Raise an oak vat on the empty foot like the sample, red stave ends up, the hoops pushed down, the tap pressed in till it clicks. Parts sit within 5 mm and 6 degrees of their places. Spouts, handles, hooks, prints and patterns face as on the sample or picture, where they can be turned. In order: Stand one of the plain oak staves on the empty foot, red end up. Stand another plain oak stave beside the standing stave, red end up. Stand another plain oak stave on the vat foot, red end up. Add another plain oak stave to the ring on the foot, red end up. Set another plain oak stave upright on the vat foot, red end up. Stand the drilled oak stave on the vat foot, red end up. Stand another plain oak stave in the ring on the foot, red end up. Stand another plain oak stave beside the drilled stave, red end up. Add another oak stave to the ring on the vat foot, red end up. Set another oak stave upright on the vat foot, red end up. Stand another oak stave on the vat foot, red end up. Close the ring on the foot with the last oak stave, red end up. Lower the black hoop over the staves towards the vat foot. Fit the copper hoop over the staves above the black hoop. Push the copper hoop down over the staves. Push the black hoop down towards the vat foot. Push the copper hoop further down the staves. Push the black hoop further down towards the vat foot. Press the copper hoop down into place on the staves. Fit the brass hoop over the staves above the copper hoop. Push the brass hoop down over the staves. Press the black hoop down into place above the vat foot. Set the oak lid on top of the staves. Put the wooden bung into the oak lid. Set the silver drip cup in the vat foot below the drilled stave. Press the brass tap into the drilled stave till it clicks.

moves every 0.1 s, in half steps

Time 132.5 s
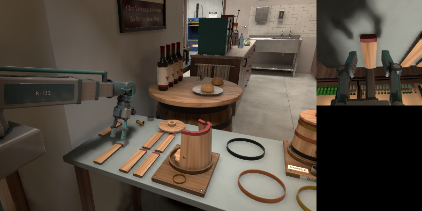C521 R451624477482591462590500456048e445567480

hold
R500506500
R500516500
R500532500
R500544500
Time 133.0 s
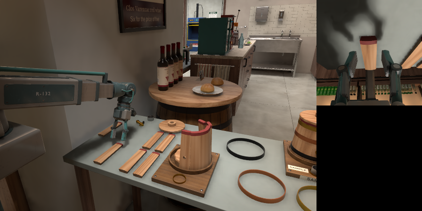C521 R450626477481591462590500456048e445569480

R500544500500498500500
R500536500
R500522500
hold
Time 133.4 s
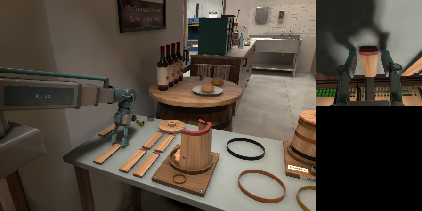C521 R451633477482591462590500456048e446574480

hold
hold
R500500500500500500487
hold
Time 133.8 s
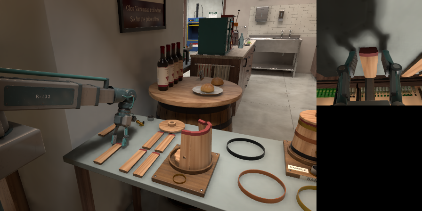C521 R451633477482591462590500456045e445575480

hold
hold
R500500500500500500497
hold
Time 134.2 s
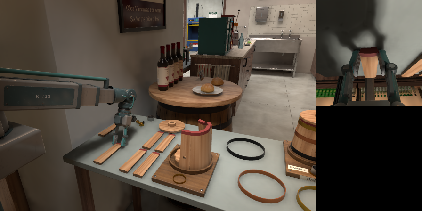C521 R451633477482591462590500456036e446575480

hold
R498500500500500500496
R498494500500500500509
R498480498
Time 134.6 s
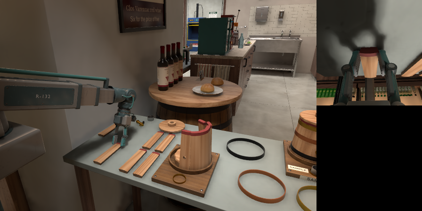C521 R450633477482591462590500456036e445574480

R496460492
R494436484
R490420476
R484414468
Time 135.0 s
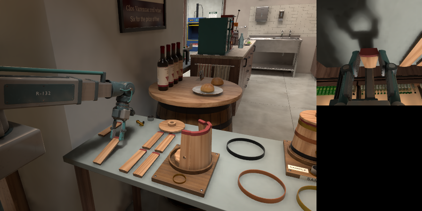C521 R449622475482591462590500456036e444567478

R480416460
R476422454
R474432450
R474444450
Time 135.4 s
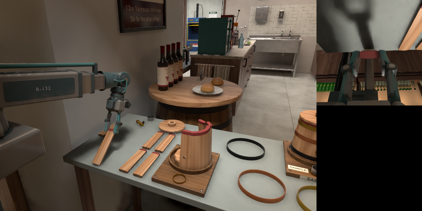C521 R445609467482591462590500456036e440555471

R478456456
R484468464
R490480476
R494490488
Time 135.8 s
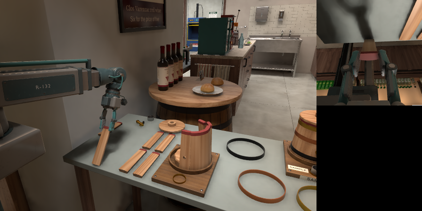C521 R443604461482591462590500456036e437550465

hold
hold
R500500500500500500490
hold
